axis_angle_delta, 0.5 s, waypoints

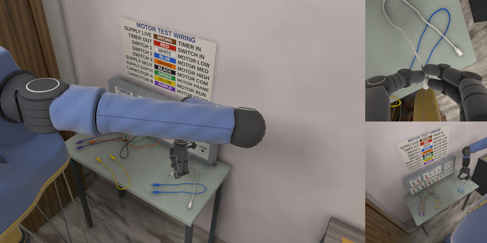R 483 -471 121, -13 3 -99, -67 -74 6, 0, tips 0 -14 159, 15 4 160, -15 14 161. Camera -417 -861 1178, 73 30 -61, 41 -91 3

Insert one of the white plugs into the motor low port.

position: 4.8 4.3 -0.2; rotation: 0.02 -0.02 -1.00 42.9; thumb: 0.0 1.4 -1.0; index: 0.0 -1.0 -0.6; middle: 0.0 -1.4 -0.8
